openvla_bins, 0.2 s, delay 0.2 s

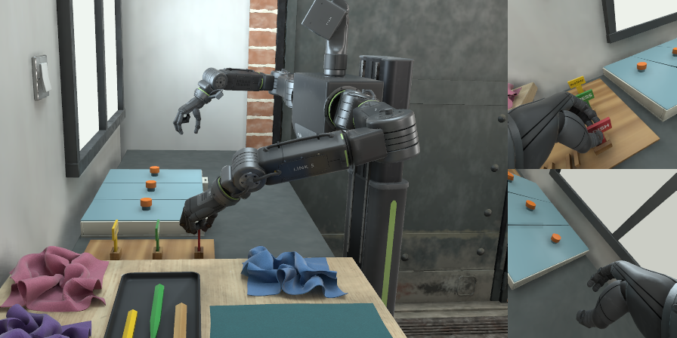R -227 -133 1900, -3 97 24, -93 6 -36, 39, tips 13 13 104, 20 65 105, 6 66 105, -9 34 55, -18 33 50. L -119 128 1197, -7 77 63, 100 1 10, 10, tips 13 -29 103, 19 -51 105, 5 -50 104, -8 -34 55, -18 -33 49. Base. Camera 501, 3 -97 -25

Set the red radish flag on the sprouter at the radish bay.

128 128 128 128 128 128 125 128 128 128 128 128 128 128 128 128 128 128 128 128 128 128 128 128 128 128 128 128 44 127 130 130 129 128 128 128 128 129 128 128 128 128 128 128 128 128 128
